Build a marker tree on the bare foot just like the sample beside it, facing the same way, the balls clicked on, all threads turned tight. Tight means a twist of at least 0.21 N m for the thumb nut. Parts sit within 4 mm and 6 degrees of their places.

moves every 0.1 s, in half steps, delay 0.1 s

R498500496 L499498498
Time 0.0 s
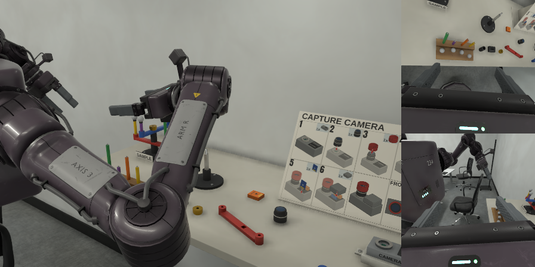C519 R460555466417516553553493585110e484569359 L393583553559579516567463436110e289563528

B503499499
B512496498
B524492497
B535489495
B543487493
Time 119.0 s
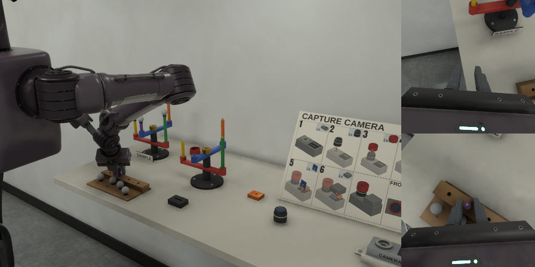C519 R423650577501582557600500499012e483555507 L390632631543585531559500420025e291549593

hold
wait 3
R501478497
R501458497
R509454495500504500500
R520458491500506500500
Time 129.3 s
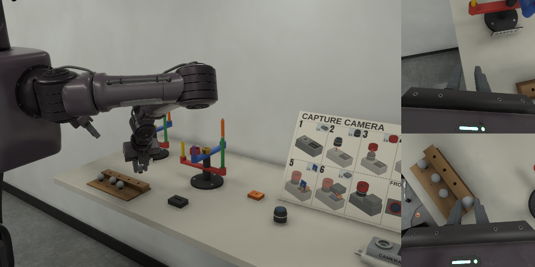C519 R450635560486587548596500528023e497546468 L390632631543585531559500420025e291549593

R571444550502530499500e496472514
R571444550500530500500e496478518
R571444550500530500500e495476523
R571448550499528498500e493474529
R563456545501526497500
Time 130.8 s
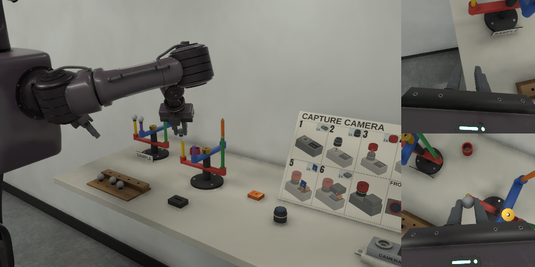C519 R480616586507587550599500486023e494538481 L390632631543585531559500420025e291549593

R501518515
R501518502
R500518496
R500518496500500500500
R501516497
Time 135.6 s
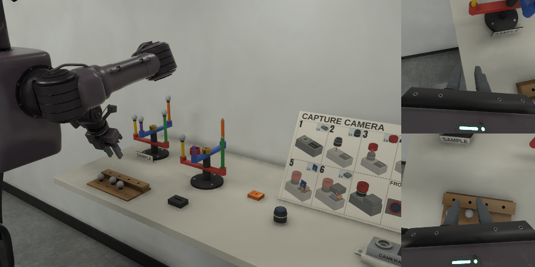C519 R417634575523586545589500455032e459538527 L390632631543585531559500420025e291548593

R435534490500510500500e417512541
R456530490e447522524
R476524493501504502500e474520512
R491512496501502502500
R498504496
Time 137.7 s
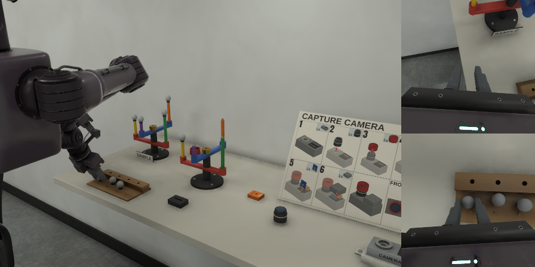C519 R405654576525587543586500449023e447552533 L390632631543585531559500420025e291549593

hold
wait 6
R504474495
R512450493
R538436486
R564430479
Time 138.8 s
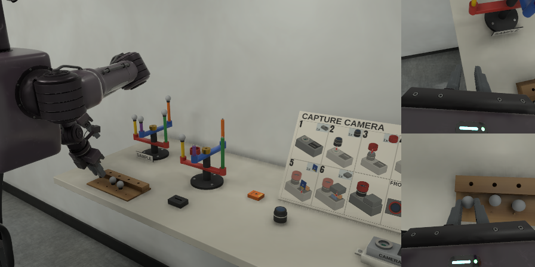C519 R407647575525587543586500449023e453546531 L390632631543585531559500420025e291549593

R580434475
R586444473
R589450472
R591454471e573462426
R592456472e573462412
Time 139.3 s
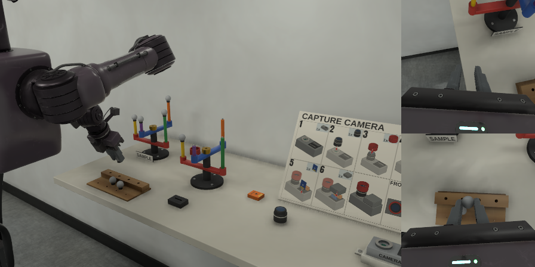C519 R430631568525587543586501449023e475533513 L391632631543585531559500419025e291549593

R594458471e566472404
R595460469e561480396
R595460469
R594460471
R595460473
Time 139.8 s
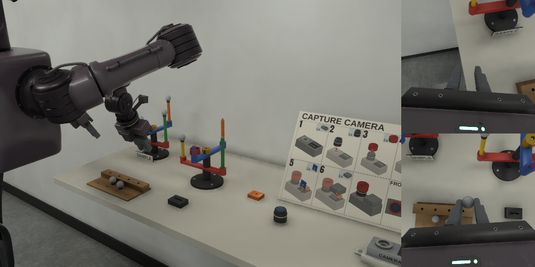C519 R456619561525587543586500449023e491528483 L390632631543585531559500419025e291549593

R595460473
R595462473e514506401
R589468474e507508417
R575474479e504514436
R557486487e502514462
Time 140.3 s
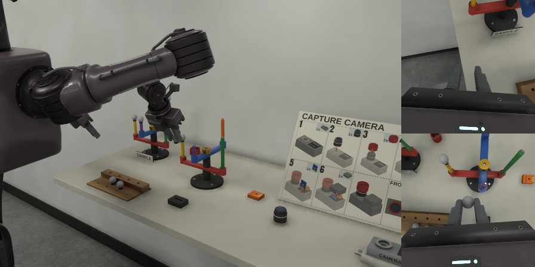C519 R480610554525587543586501449023e494529460 L390632631543585531559500420025e291549593

R537494493e499504482
R519498497e500502496
hold
hold
hold
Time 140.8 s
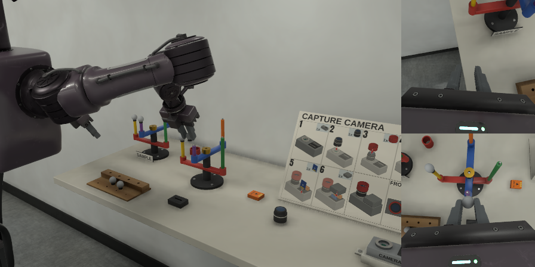C519 R489608553525587543586500449023e494531454 L390632631543585531559500420025e291548593

hold
R509500516
R517504532
R513512527
R508518514
R504518503
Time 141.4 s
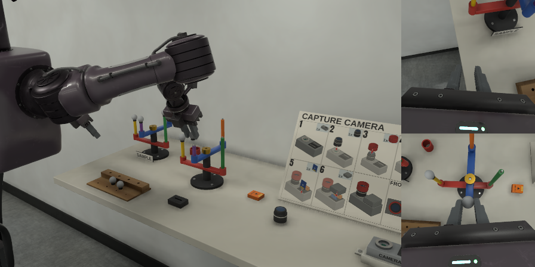C519 R492610558525587543586500449023e495531459 L391632631543585531559500420025e291548593

R499516498
R498518496
R499518498
R499510498
hold
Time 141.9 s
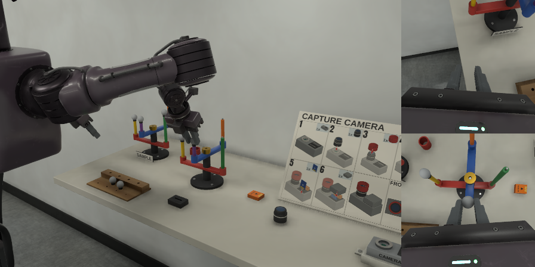C519 R492615559526586543586500449023e495533460 L390632631543585531559500420025e291548593

hold
R499516494
R499526494
R500532491
R500538491
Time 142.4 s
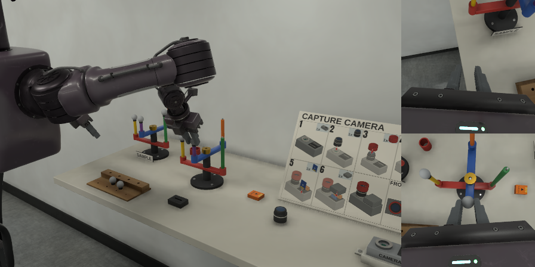C519 R492615558527585545586500449023e495534459 L390632631543585531559500420025e291548594

hold
R500536491
R500526491
R500516491e498492513
R499508494
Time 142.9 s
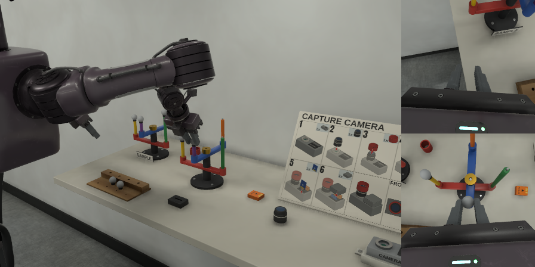C519 R492615559527585546586500449023e495533459 L390632631543585531559500420025e292549594

R499504494
R499502494
hold
hold
hold
R499502494498500501510
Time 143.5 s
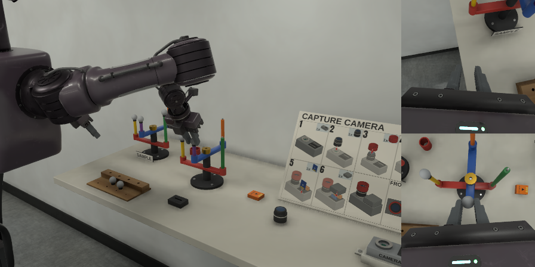C519 R492615559525586544586501449023e495533460 L390632631543585531559500420025e291549593

R499502494498500501508
hold
hold
hold
hold
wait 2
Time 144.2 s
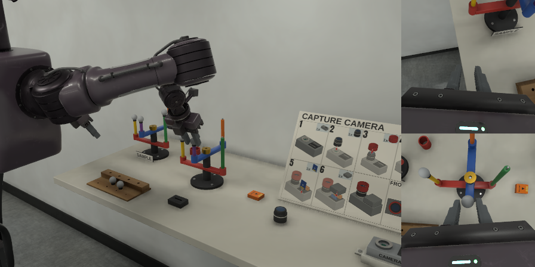C519 R492616558525587543586501449031e495533460 L391632631543585531559500420025e291549593

R498496496
R492478489
R483460477
R465454469
R443460467500498500500
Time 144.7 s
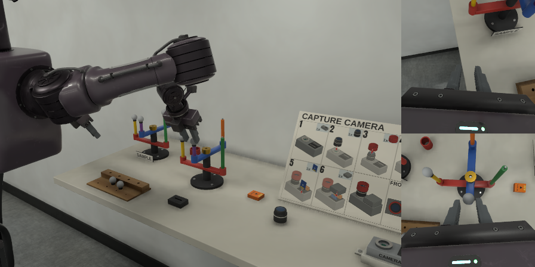C519 R489610555525587543586501449031e494531456 L391632631543585531559500420025e291549593

R425490480499496498500
R414524493499494498500e498484551
R410546502500494500500e497488570
R412552505500494500500
R412554505
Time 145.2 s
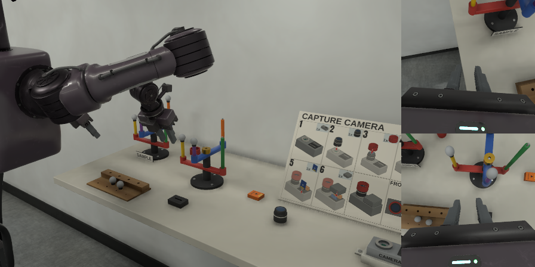C519 R467614553524586544588500453031e493528470 L390632631543585531559500420025e291549594

R411554503501496502500
R411554503501494502500
R411554503500494500500
R412554505500494500500e453526610
R414554506500494500500e449532599
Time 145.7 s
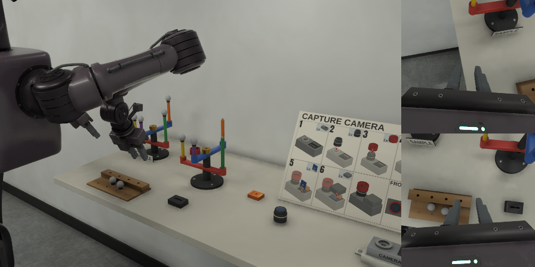C519 R442629555522587545590500457031e485533500 L390632631543585531559500420025e291549593

R424550503500494500500e451540582
R438546500e455536563
R458538498500498500500
R476528497
R492514498
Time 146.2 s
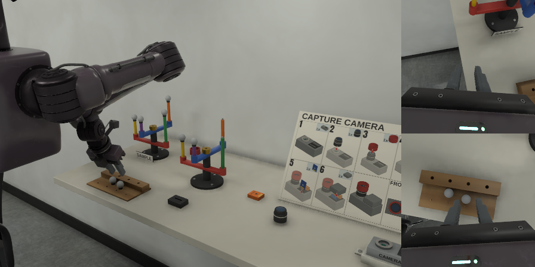C519 R426641556520587546592500460031e475541516 L390632631543585531559500420025e291548593

hold
hold
hold
R501514502
R503530505
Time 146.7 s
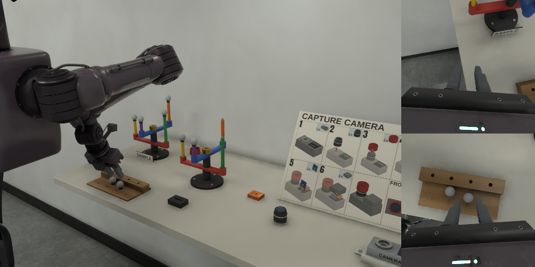C519 R425643557520587546592500460031e474544517 L390632631543585531559500419025e291548593

R506538506
R507538508
R505530504
R502520504
R500510500
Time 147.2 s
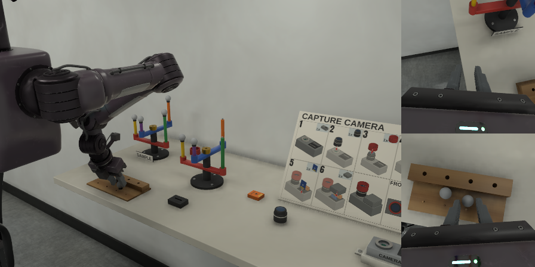C519 R426653559520587546592499460031e474549517 L390632631543585531559500420025e291548593

hold
hold
R501498497501500502469
hold
R501500497
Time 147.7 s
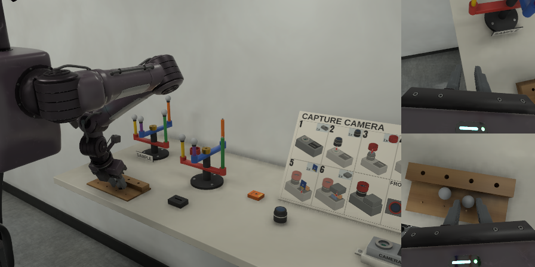C519 R426654559520587546592500460031e474550517 L390632631543585531559500420025e291548593

hold
hold
hold
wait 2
R501482497
R508464493
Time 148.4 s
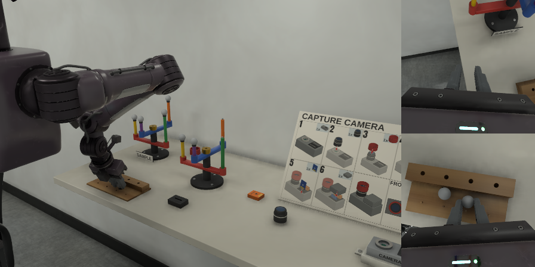C519 R426653559519587546592500461023e474549517 L390632631543585531559500420025e291548593

R528450480
R548442467500502500500
R566440457500504500500
R575442454500504500500e552446408
R578446455500504500500
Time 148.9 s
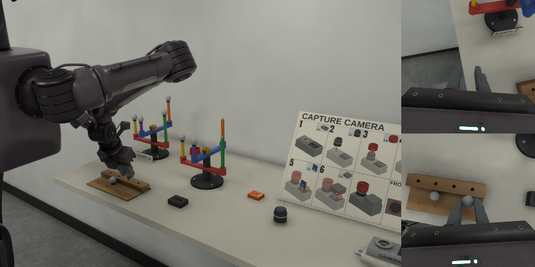C519 R441637550520587546591500459023e486536499 L391632631543585531559500419025e291549593

R578446459500504500500e550476370
R583446468500506500500e542498361
R588448477e527506362
R591450487499504498500
R591450496500504500500
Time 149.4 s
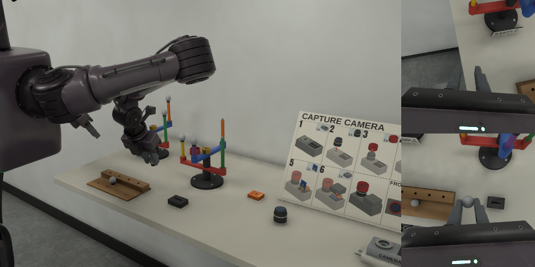C519 R464623543522587545589500455023e495533462 L391632631543585531559500420025e291548593

R591452505500504500500
R593452511502504499500
R593454520502504499500
R590458523499504498500
R591458525499504498500
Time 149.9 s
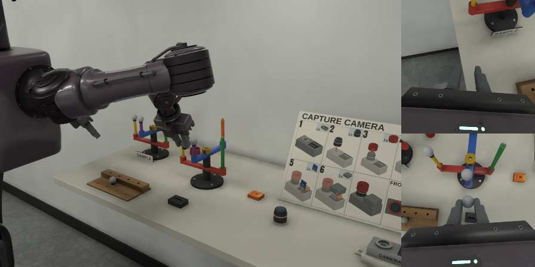C519 R490610547524587544588500452023e494535447 L391632631543585531559500420025e291548593

R588460527500504500500e499484510
R580466525502504499500e498482517
R569474522502504499500
R551484518
R532494512
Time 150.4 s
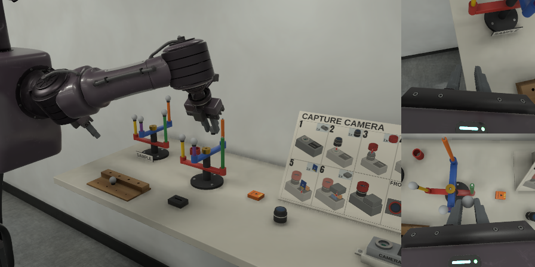C519 R510603553525587544586501449023e493532449 L391632631543585531559500420025e291549593

R515500506
hold
hold
hold
hold
